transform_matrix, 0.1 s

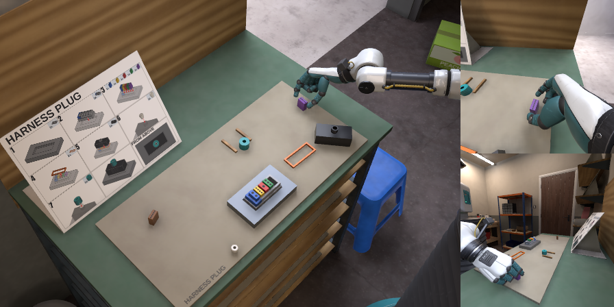R 476 -581 46, 45 42 -79, 69 -73 0, 26, tips 15 18 124, 15 76 126, 6 44 74, -10 40 66, -21 39 59. Base. Camera 607 535 1247, 5 -59 -80, -100 -9 1
matrix: 0.571 0.689 0.447 0.476 0.542 -0.725 0.424 -0.581 0.617 0.000 -0.787 0.046; gripper: 0.026; thumb: 0.015 0.018 0.124; index: 0.015 0.076 0.126; middle: 0.006 0.044 0.074; ring: -0.010 0.040 0.066; little: -0.021 0.039 0.059
base: 0.000 0.000 0.000

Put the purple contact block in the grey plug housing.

matrix: 0.571 0.688 0.447 0.476 0.542 -0.725 0.425 -0.581 0.617 0.000 -0.787 0.047; index: 0.015 0.075 0.126; middle: 0.006 0.044 0.073; ring: -0.010 0.041 0.066
